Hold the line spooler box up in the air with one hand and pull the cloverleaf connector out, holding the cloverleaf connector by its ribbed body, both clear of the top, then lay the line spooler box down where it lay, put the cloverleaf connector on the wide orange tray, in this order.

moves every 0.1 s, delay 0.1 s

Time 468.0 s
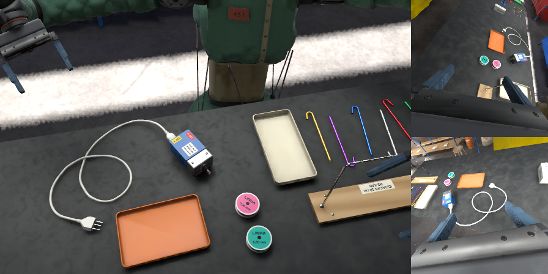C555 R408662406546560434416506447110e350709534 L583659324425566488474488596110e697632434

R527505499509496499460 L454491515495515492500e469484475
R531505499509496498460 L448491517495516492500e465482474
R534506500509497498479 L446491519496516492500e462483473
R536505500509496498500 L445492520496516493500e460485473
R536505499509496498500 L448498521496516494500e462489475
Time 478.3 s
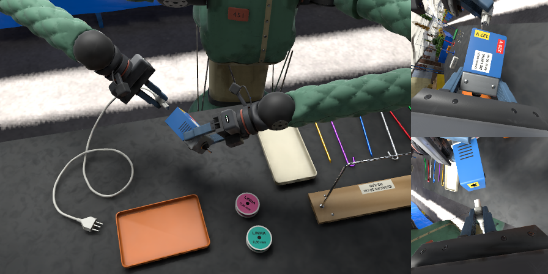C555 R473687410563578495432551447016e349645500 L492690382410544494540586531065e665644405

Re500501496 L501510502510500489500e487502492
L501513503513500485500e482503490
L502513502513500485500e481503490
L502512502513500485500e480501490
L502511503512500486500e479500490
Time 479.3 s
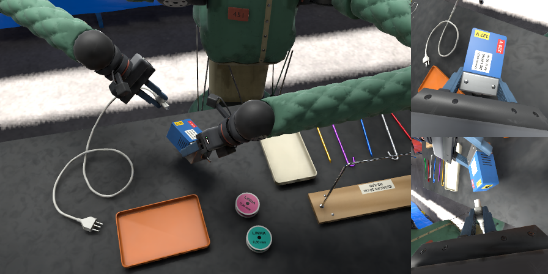C555 R474687410563578495432551447016e349646500 L493702382437576515570547554065e649639399

L503511502513500486500
L503511503513500485500
L503512503512499485500
L502514503509500488500
L502516502507500492500
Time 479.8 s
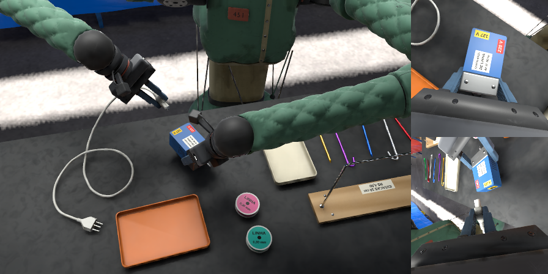C555 R474687410562578495432551447016e349645500 L494709383460585533578513561065e636638395

L502514501504500496500e486509494
L501511501501500499530
L501506501
L501501501
hold
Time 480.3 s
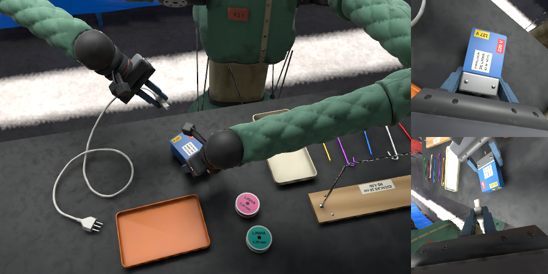C555 R474687410563578495432551447016e349645500 L495717383469587540579500561081e631640393

R501499498500501500500 L501497500
R502501486500506502500 L505486495
R502504473499512504500 L511473490
R503505463499517505500 L517461486499499500500
R503506459499519505500 L521457490497499500500e513480510
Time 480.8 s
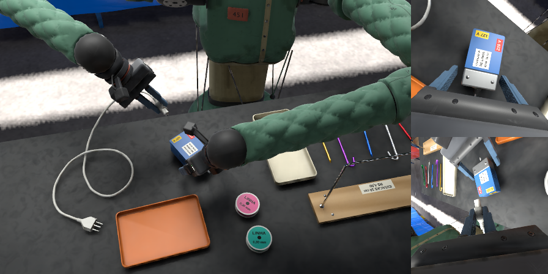C555 R474688404560579491427550453016e350641497 L496712381469586540579500562095e633638394

R503506457499520505500 L526457501493498500500
R503506457499520505500e521465469 L530461513489496499500
R502505458498519505500 L533466521487495499500
R502507458499519505500 L534467524486495499500
R501508457499520505500 L535469525485495500500
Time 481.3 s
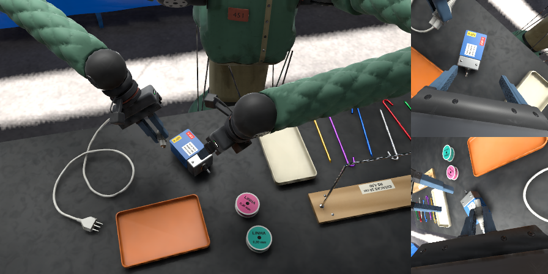C555 R474691384549583474413544477016e359624484 L508695381468590528576507565095e648622404

R502507457499520506500e536461463 L533470524486495500500e532468534
R501507457499520506500e539463461 L530473522487496499500
R501509457499520506500 L525476519489497499500
R500509458499519505500 L515486512494498500500
R501510457499519505500e541482457
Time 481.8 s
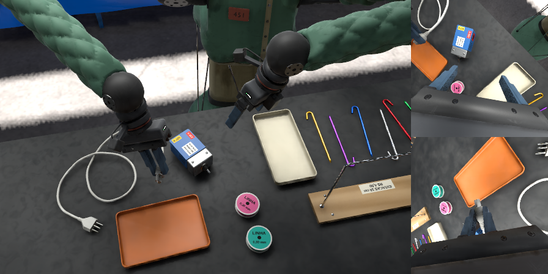C555 R474697360528587459407535510016e376604468 L525679393467594501570524567095e665606421

R501510458499519505500e530501457 L501499500
R500510460499519505500e523514456
R500508465498517505500e523512460
R501505473498514504500e521509467
R502502484e515507477
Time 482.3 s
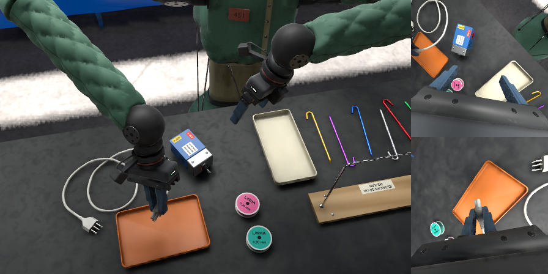C555 R474702339506588453412527539016e390602449 L527678394467594499570525567095e666605423

R502499495500503501500e507506487
hold
hold
R500499501 L501499501
hold
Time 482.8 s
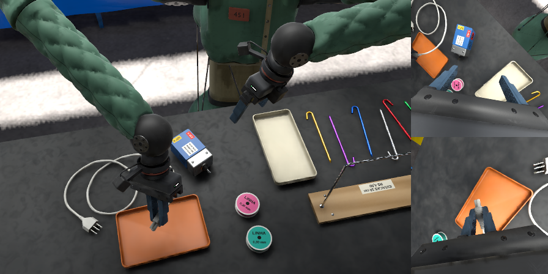C555 R474703335501588452415526546016e393603445 L527678394467594499570526567095e666605423

hold
R501499500 L502498500
hold
hold
hold
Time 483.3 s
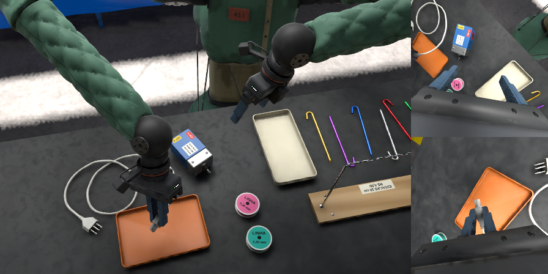C555 R474704334501588452415526546016e393603444 L527678394467594499570526567095e667605423

R501509502
R501520502
R500524502 L501499501
R500519501
R501515501
R501511501500500500520
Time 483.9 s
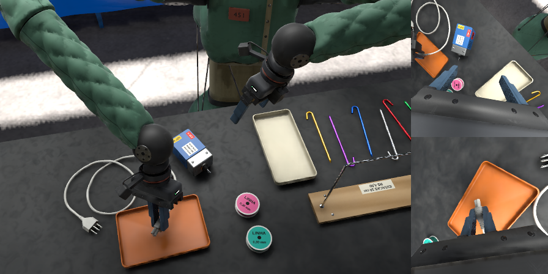C555 R474712335501588452415526546016e393606441 L527678394467594499570525567095e667605423

R501505501
hold
hold
R501496502
R501486504
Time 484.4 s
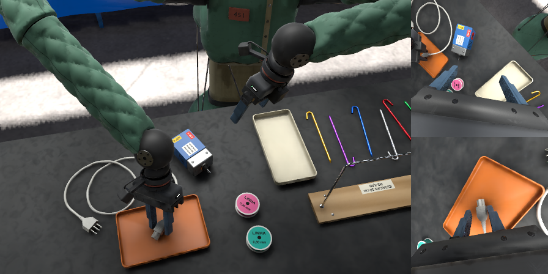C555 R474716335501588452415526546036e394607440 L527678394467594499570526567095e667605423

R501472507499501500519
R500458509498501501500e496489513
R500449511496500501500
R501445511495500501500
R501446510495501501500
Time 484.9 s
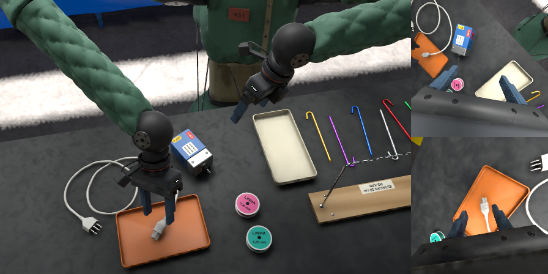C555 R474704337500587450415526546055e391602447 L527678394466594499570526567095e667605423

R501466507
R500485503
hold
hold
hold
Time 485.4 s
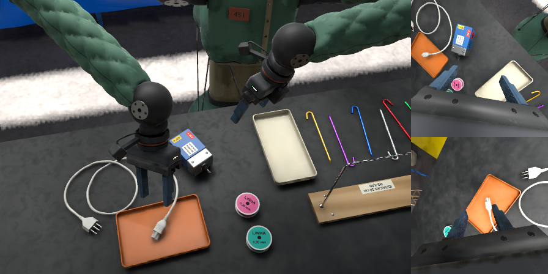C555 R474687340499584446415528545055e390596454 L527678394467594499570526567095e666605423

hold
hold
hold
R501499501 L501499501
hold
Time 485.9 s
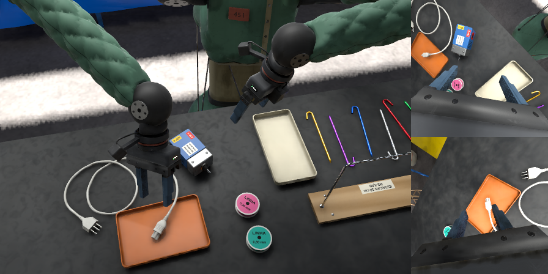C555 R474687340499584446415528545055e390596454 L527678394467594499570526567095e667605423

hold
hold
hold
hold
hold
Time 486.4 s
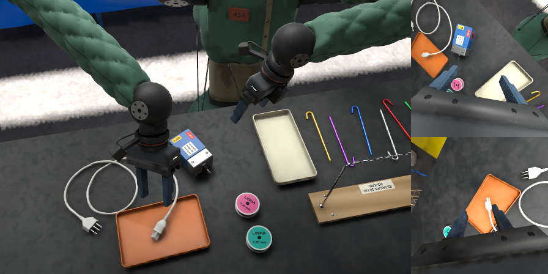C555 R474687340499584446415528545055e390596454 L527678394467594499570526567095e667605423

hold
hold
hold
hold
hold
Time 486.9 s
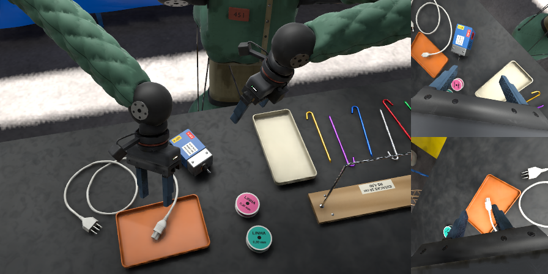C555 R474687340499584446415528545055e390596454 L527678394467594499570526567095e667605423

done
